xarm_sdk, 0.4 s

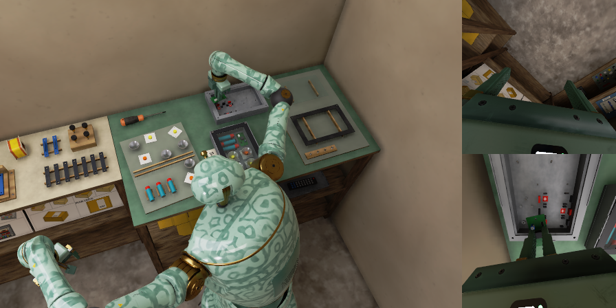R 552 -485 879, 1 1 -100, -92 39 -1, 13. L 525 439 880, 0 -1 -100, -1 100 -1, 110. Base. Camera -64 423 2138, 27 -46 -85, -82 -57 5
right.set_servo_cartesian([552.3, -484.6, 878.7, -179.7, 0.7, -112.7])
right.set_gripper_position(101)
left.set_servo_cartesian([525.1, 439.3, 880.1, -179.4, -0.3, -179.6])
left.set_gripper_position(850)
base.move(0.0, 0.0, 0.0)

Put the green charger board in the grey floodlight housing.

right.set_servo_cartesian([554.0, -516.4, 864.7, -180.1, 0.0, -124.1])
right.set_gripper_position(61)
left.set_servo_cartesian([525.2, 439.7, 879.8, -179.4, -0.3, -179.6])
base.move(0.0, 0.1, 0.0)
